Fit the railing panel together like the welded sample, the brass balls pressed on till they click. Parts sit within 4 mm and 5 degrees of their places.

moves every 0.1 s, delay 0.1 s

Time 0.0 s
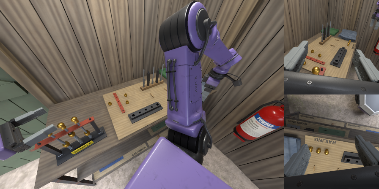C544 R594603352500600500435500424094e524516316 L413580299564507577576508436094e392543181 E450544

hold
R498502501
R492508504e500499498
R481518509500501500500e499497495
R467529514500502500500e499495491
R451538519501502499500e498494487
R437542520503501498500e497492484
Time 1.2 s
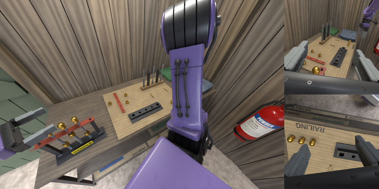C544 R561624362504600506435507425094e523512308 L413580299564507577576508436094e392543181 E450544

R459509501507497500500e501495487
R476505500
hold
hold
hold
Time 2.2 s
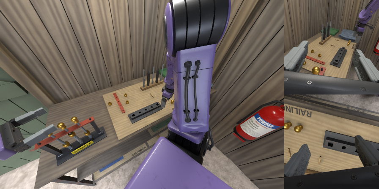C544 R544629363505599515438515423094e522510304 L413580299564507577576508436094e392543181 E450544

R475503530508505503500
R461505542511507506500
R445506553514510509500
R429507561517513513500
R412506564519517519500
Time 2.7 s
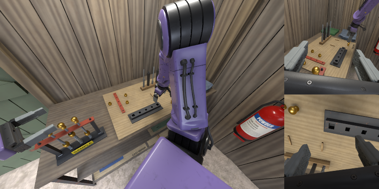C544 R530630378501596528430520431094e520513309 L413580299564507577577508436094e392543181 E450544

R396503564520521525500
R382498560518526532500
R374492554516531539500
R371484547512536546500
R375475539507542551500
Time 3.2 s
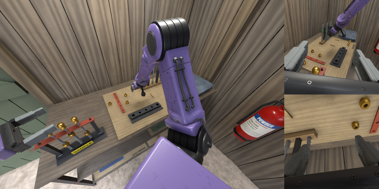C544 R486631403480582554407502463094e516521321 L413580299563507577577508436094e392543181 E450544

R387466533501548556500
R404460529495553558500e505534534
R424458526489557560500e509536534
R446459524482561560500e510536532
R468463522477562558500e510535528
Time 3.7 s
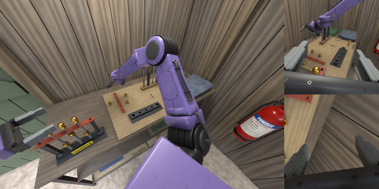C544 R445618416470563572430434528094e517533335 L413580299563507577577508436094e393543181 E450544

R487469519472563555500e510533524
R501477515469561550500e511531521
R511483511467558545500e512529518
R517489508467553540500e512525515
R520492505468548535500e512522512
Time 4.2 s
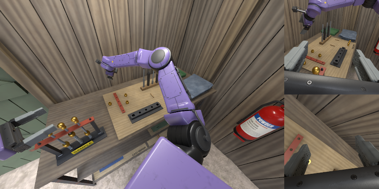C544 R441607422483574565533442575094e521547344 L413580299564507577577508436094e393543181 E450544

R520494502470542529500e511519510
R519495500473535524500e510516508
R516496498477528518500e508513506
R512498498483521513500
R507498498489513508500
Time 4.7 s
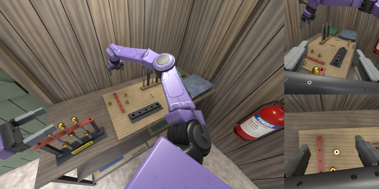C544 R449605423481589542583492555094e525554348 L413580299564507577577508436094e392543181 E450544

hold
R501499500498502502500
hold
hold
R500500500500500500500
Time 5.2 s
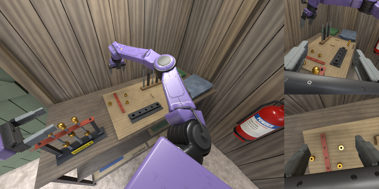C544 R450605423480591537588500548094e526556349 L413580299564507577576508436094e392543181 E450544

B500500504
B500500512
B500500523
R498499498 L499500498 B500500532
B500500539
R498499498 B500500547
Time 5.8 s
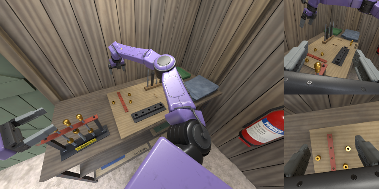C544 R450605423480591537588500548094e526556349 L413580299564507577576508436094e392543181 E450544

L499500499 B500500554
B500500561
R499500499 B500500566
B500500571
R498499499 B500500575
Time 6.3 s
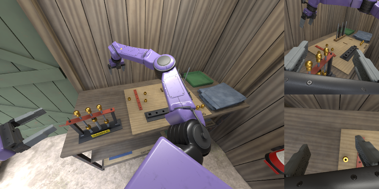C544 R449605422480591537588500548094e525556349 L413580299564507577576508436094e392543181 E450544

L500499498 B500500579
B500500581
B500500583
B500500583
B500500582
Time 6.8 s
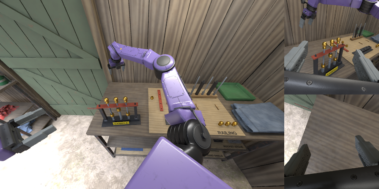C544 R449605422480591537588500548094e525556349 L413580299564507577576508436094e393543181 E450544

B500500580
B500500578
B500500574
B500500569
B500500563
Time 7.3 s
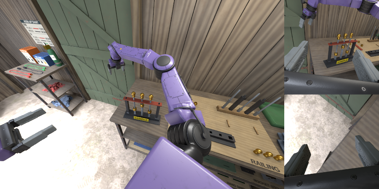C544 R449605422480591537588500548094e525556349 L413580299564507577576508436094e393543181 E450544

R501500500 L501500501 B500500557
R502500500 B500500550
B500500543
R502500501 B500500535
B500500526
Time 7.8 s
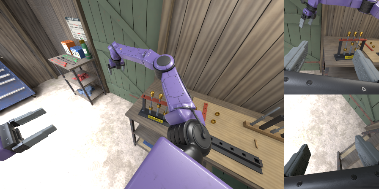C544 R449605422480591537588500548094e526556349 L413580299564507577576508436094e393543181 E450544

R502500501 L501500501 B500500517
R503500501 B500500508
B496500502
B487500499
B475500499
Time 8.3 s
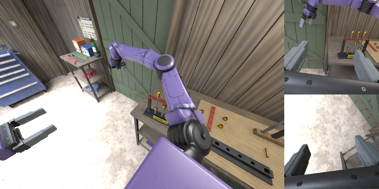C544 R450605423480591537588500548094e526556349 L413580299564507577577508436094e393543181 E450544

B463500500
L505497495 B453500500
B445500500
B439500500
B435500500
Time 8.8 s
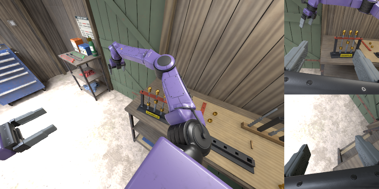C544 R450605423480591537588500548094e526556349 L413580299564507577576508436094e393543181 E450544

B434500500
B436500500
B439500500
B445500500
B453500500
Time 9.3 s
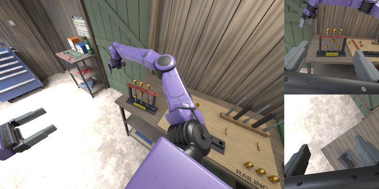C544 R450604423480591537588500548094e525556350 L413580299564507577576508436094e392543181 E450544

B463500500
B474500500
B486500500
B496500498
B501500492
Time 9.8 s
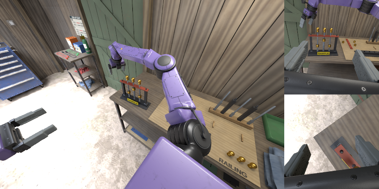C544 R450604423479590537588500548094e525556350 L413580299563507577577508436094e391543182 E450544

B501500483
B500500473
R504499500 L504498500 B500500465
B500500457
L502500501 B500500450
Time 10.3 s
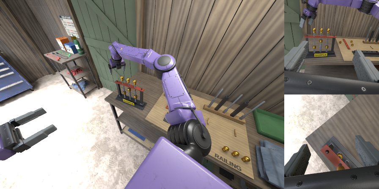C544 R450605423480591537588500548094e526556349 L413580299564507577576508436094e393543181 E450544

R500501501 L500501502 B500500442
B500500436
R502500500 B500500431
R503499500 B500500427
B500500423
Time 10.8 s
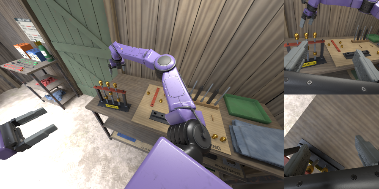C544 R450605423480591537588500548094e527556349 L414580300564507577576508436094e393543181 E450544

R501499500500501500500 B500500420
L500500500 B500500418
B500500417
B500500417
B500500419
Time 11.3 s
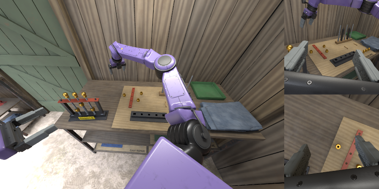C544 R451605423480591537588500547094e527556349 L414580300564507577576508436094e393543181 E450544

B500500421
B500500424
B500500428
B500500433
B500500439
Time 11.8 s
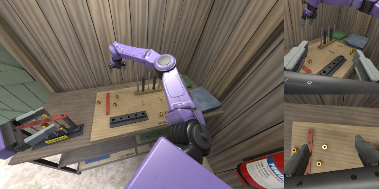C544 R451605423480591537588500547094e526556349 L414580300564507577576508436094e392543181 E450544

B500500446
R499500499 B500500453
L499500498 B500500460
B500500469
R498499499 B500500478
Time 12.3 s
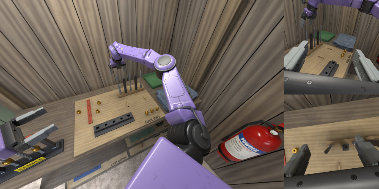C544 R450605423480591537588500547094e526556349 L414580300564507577576508436094e392543181 E450544

R498499499500499500500 B500500486
R497499498 L499500498
hold
R499500499
hold
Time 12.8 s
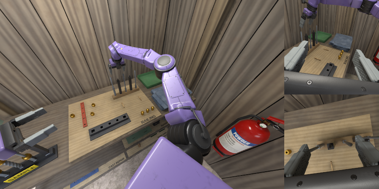C544 R450605423480591537588500548094e526556349 L413580299564507577576508436094e392543181 E450544

L500499500
hold
hold
hold
E503500
E521501
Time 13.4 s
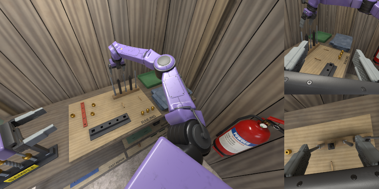C544 R450605423480591537588500548094e526556349 L413580299564507577576508436094e392543181 E450544

E551502
E585503
E612504
E625504
E619504
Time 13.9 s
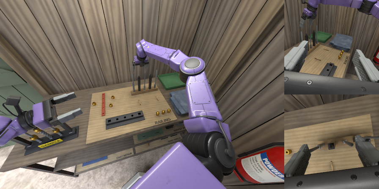C545 R508604429491591541598500520094e559556336 L437580322583507555554508416094e383543215 E467545

E597503
E562502
hold
hold
hold
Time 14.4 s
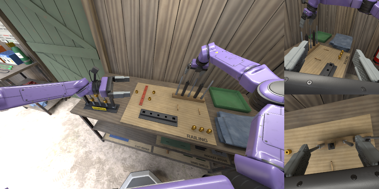C546 R598604403511591541596500473094e601555297 L486579340599507511510508401094e388543270 E494546

hold
hold
hold
R496497494501500500472 L492500489
R491494488502500499460 L482500477
R488492483503500499460 L470500464
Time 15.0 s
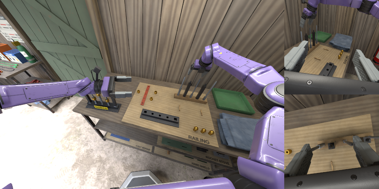C546 R600604401512591541596500472070e602555295 L486580339599507509509508401094e388543271 E495546

R487491482504500499487 L463499454
R491493487 L459499448
L460499448
L468500457
L477500467
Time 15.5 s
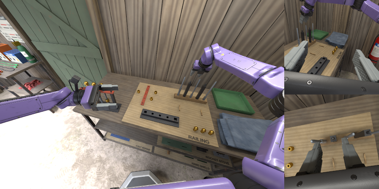C546 R597601396513589544596500472042e608553290 L471579321599507510510508401094e376546252 E495546

L483500474e485523466
L485500477500502500500e479554469
L485499478e477595470
L483499477e486625471
L479500477e500622469
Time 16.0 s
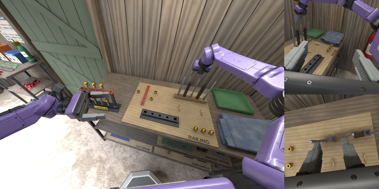C546 R597602396513589544596501472042e608553290 L464579310599506508507508401094e366563235 E495546

L476501476e511594468
L476502475500498501500e515561466
L476502472e515539463
L477502472
L483501480
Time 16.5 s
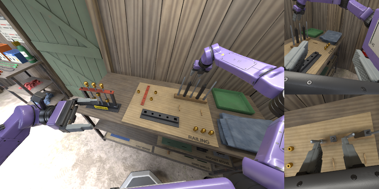C546 R597601396513589544596500472042e608553290 L455579300599507510509508401094e369600222 E495546

L491501489
hold
L500500499
hold
hold
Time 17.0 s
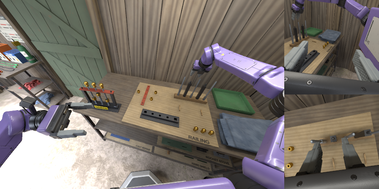C546 R597601396513589544596500472042e608553290 L451579296599507509509508401094e372604216 E495546

R500508501
R501521503
R502535506
R503545509500499499500
R504550510
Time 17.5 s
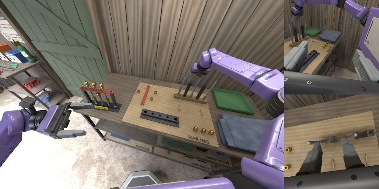C546 R597608397513589544596500472042e608555291 L451579296599507509509508401094e372604216 E495546

R503551510
R502545508500500500500
R502537507
R501526505
hold
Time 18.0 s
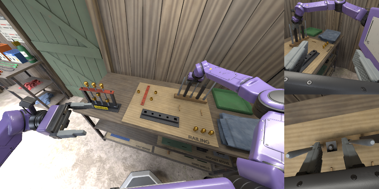C546 R598627401513589544596500472042e606562295 L451579296599507509509508401094e372604216 E495546

hold
R500501500500500500460
R500500500500500500460
R500500500500500500460
R500500500500500500481
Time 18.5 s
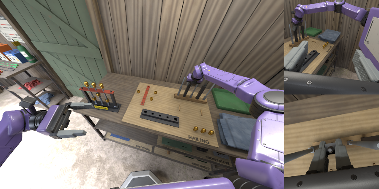C546 R598629401513589544596500472019e606564296 L451579296599507509509508401094e372604216 E495546

hold
R500492500
R500479500
R498468492
R494462480
R483467465
R470478455
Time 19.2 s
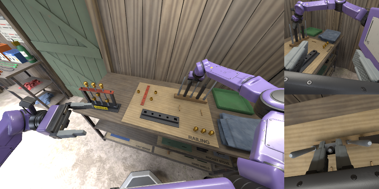C546 R598622399513589544596499472020e607560293 L451579296599507509508508401094e371604215 E495546

R456489455
R446496461
R438499468
R435499472
R433499474
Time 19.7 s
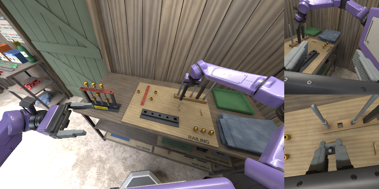C546 R581618384513589544596500472020e612555286 L451579296599507509508508401094e371604216 E495546

R433498474
R433498475
R433498475
R433499476
R434499475
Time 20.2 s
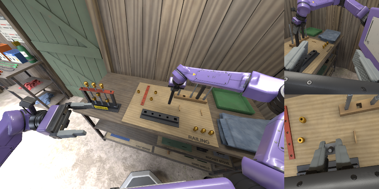C546 R554618374513589544596500472020e604550291 L451579296599507509508508401094e372604216 E495546

R434499475
R434499475
R434498475
R435498476
R440498477
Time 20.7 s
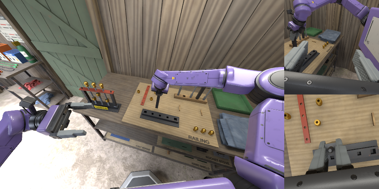C546 R527618364513589544596499472020e589546299 L451579296599507509508508401094e372604216 E495546

R448499480
R463499485
hold
R492498496
hold
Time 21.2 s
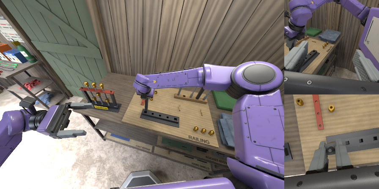C546 R508618358513589544596499472020e575544303 L452580296599507509508508401094e372604216 E495546

R500498499
hold
R500499499
R499502499499500500500
R499506499498500500500
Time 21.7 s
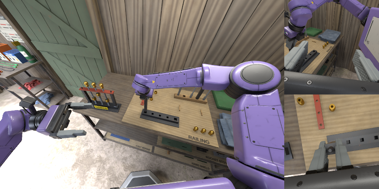C546 R507618357513589544596500472020e575544303 L451579296599507509509508401094e372604216 E495546

R499510499
R500512500
R500513499
R500514499
R500514499
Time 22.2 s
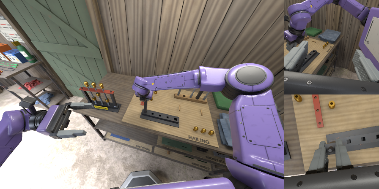C546 R507623357513590542596499472020e574547305 L451579296599507509509508401094e372604216 E495546

R500512499
R500507499
hold
hold
hold
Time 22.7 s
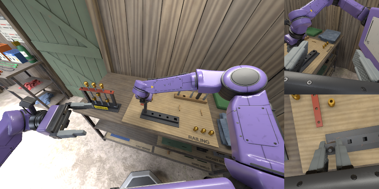C546 R507627357513590542596499472020e573549306 L451579296599507509509508401094e372604216 E495546

hold
R500499500500500500512
R500501500
hold
R501493500
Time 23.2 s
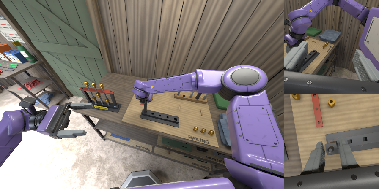C546 R507627358513590542596499472032e573549306 L451579296599507509508508401094e372604216 E495546

R501478500
R506461502
R513449504
R526448509
R540455515
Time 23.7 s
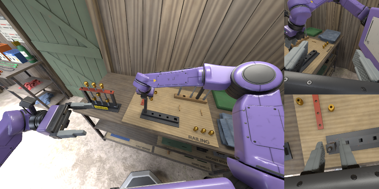C546 R509615358513590542596499472032e576544303 L452580296599507509508508401094e372604216 E495546

R552470520
R560484522
R563494524
R564499524
R564501524
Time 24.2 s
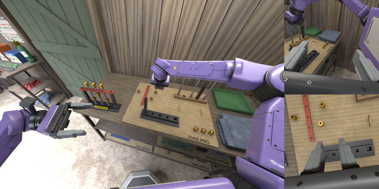C546 R531605367513590542596500472032e590542296 L451579296599507509509508401094e372604216 E495546

R565501524501500500500
R565502524
R565501524
R565502524
R565501525501501499503
